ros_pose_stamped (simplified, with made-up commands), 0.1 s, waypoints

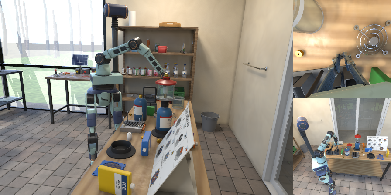R 393 442 27, 0 0 -100, 97 -23 0, 16. Base. Camera 1916 -292 573, -90 35 -26, 35 94 3
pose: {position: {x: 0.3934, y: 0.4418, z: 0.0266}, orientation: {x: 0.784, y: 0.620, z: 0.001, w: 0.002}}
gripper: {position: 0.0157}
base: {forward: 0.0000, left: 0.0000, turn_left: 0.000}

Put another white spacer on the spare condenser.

pose: {position: {x: 0.3956, y: 0.4390, z: 0.0596}, orientation: {x: 0.784, y: 0.620, z: 0.001, w: 0.002}}
gripper: {position: 0.0099}
base: {forward: 0.0003, left: -0.0003, turn_left: 0.000}
